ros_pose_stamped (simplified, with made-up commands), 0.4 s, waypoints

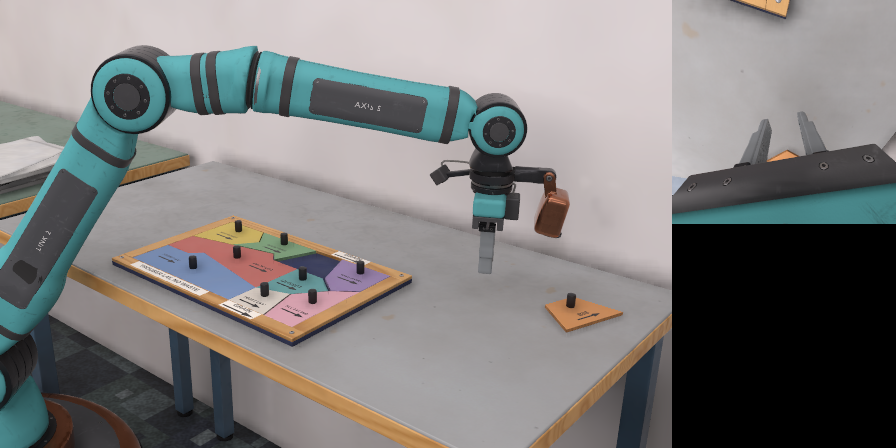R 436 -787 68, 0 0 -100, 96 29 0, 38. Camera -720 -1169 586, 81 46 -36, 50 -87 0
pose: {position: {x: 0.4357, y: -0.7873, z: 0.0676}, orientation: {x: -0.598, y: -0.802, z: -0.002, w: 0.000}}
gripper: {position: 0.0376}

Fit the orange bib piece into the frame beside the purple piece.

pose: {position: {x: 0.4590, y: -0.9097, z: 0.0547}, orientation: {x: -0.598, y: -0.802, z: -0.001, w: -0.001}}
